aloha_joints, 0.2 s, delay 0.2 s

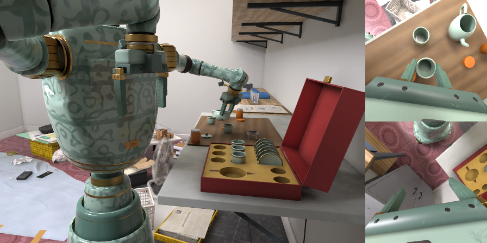R joints 111 43 -82 124 -116 122 -139, 383 -156 260, 0 0 -100, 0 100 0, 110. L joints 107 119 -110 100 111 -120 8, 133 667 85, -38 13 -91, 28 96 2, 45. Torso joints 287. Base. Camera 823 -562 362, -61 76 -23, 78 63 1
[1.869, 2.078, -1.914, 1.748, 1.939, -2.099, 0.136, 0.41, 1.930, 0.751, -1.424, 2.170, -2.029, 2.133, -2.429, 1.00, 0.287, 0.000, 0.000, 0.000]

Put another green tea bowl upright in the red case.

[1.720, 1.940, -1.790, 2.018, 2.164, -2.200, 0.579, 0.31, 1.932, 0.752, -1.423, 2.169, -2.028, 2.134, -2.430, 1.00, 0.287, 0.000, 0.000, 0.000]
